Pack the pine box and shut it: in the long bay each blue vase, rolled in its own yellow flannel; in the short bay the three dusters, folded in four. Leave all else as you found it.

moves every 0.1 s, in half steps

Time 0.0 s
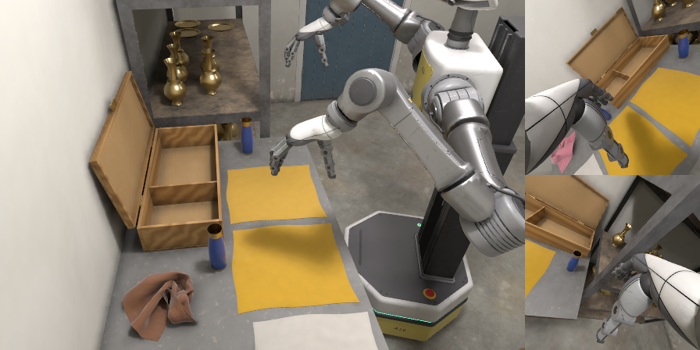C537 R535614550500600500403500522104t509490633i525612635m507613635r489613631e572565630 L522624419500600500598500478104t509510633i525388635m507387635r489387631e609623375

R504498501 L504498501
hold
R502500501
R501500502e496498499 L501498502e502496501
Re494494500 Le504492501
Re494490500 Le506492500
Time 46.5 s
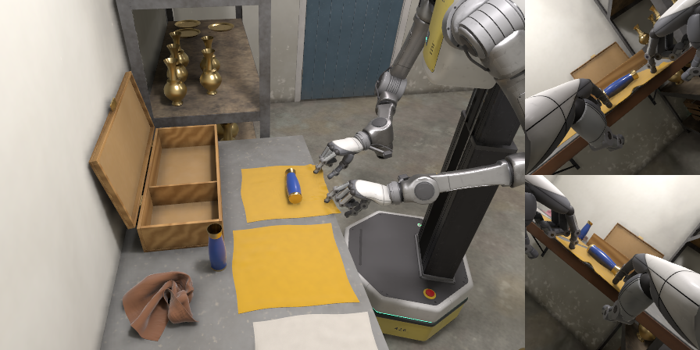C537 R550687496447582478425442469025t515528632i516591635m507547578r489544569e625657598 L556687456443582508581558489038t513482634i516404635m507453581r489456571e686637449

Rt499492501i501502500m500500502r500500502 Lt500492499i501516500m500500497r500500498
Rt498489502 Lt500502500i500505500m500500499r500500501
Rt498493502 Lt500501500i500501500m500500501r500500501
Lt500501500r500500501
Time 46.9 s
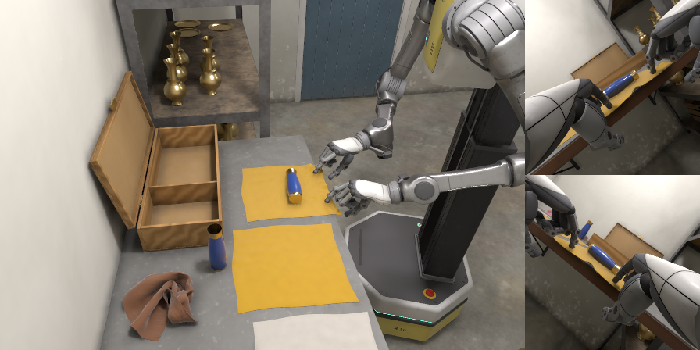C537 R551687496447582478424443469034t514522634i516597635m507547580r489544571e625657598 L556687456443582508581558489037t513482634i516406635m507453580r489456572e686637450

Rt501504500 Lt500500501m500500501
Rt501504500 Lt500499500
Lt500499500
Rt500501500 Lt500499500
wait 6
Rt500497500
Rt500504499i500490501m500500499r500500499
Rt500497500i500497500m499500500r500499500
Rt500501500i500493500 Lt499503500
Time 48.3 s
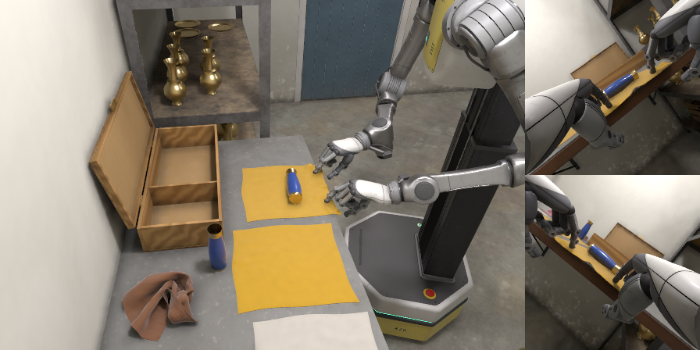C537 R551687496447582478424443468030t515526634i516596635m507547579r489543571e625657598 L556687456443582508581558489035t513480634i516405635m507453580r489456571e686637450

Ri500499500m500500501r500500501 Lt500495499i501511501m500500498r500500499
Rt500500501 Lt500503500i501503501m500499500r500501500
Lt500499500i500501500m500500501r500500501
R500500500t500501500 L502500501t500500501i500499500m500500501r500500501
Rt500502500 Lt500499500
R501498498t500503500 L501496502
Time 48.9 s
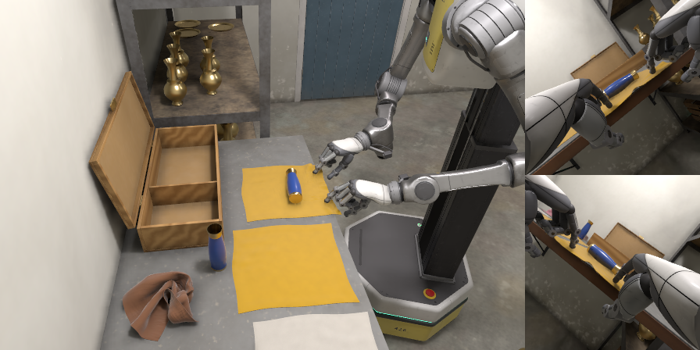C537 R551687496447582478424443468029t515526634i516596635m507547580r489544572e625657598 L556687456443582508581558489035t514480635i516404635m507453580r489457572e687637449

R502496499 Lt500499499
R502496499t500502500 L501494502t500499500
R502496501t500503500 L501494502
R502494501 L501494502
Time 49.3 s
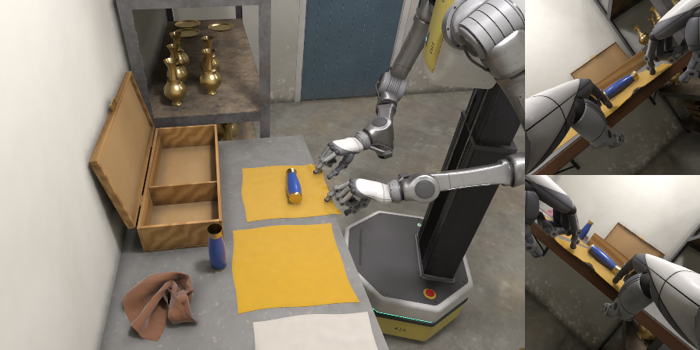C537 R551687496448582478424443468026t515529635i516595635m507547580r489544572e625657597 L556686456443582508581557489034t514479634i516405636m507453580r489457572e687636449

R502494501t500503500 L501494504
R501494498t500503500 L499494504t500499500
R497494497t500503500 L498494501
R496494499t500503500 L498494501
